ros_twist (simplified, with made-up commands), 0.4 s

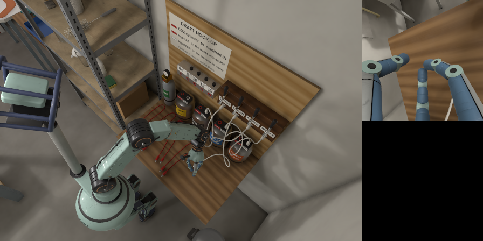R 342 -293 166, -46 -28 -84, 64 56 -53, 20, tips 0 -34 147, 9 5 147, -9 5 147. Base. Camera 4 -505 1444, 36 33 -87, 68 -74 0

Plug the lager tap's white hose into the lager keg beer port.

twist: {linear: {x: 0.112, y: 0.062, z: -0.134}, angular: {x: 1.09, y: -0.05, z: 0.48}}
gripper: {position: 0.020}
thumb: {thumb_x: 0.000, thumb_y: 0.000, thumb_z: 0.000}
index: {index_x: 0.000, index_y: 0.000, index_z: 0.000}
middle: {middle_x: 0.000, middle_y: 0.000, middle_z: 0.000}
cmd_vel: {linear: {x: 0.000, y: 0.000}, angular: {z: 0.000}}
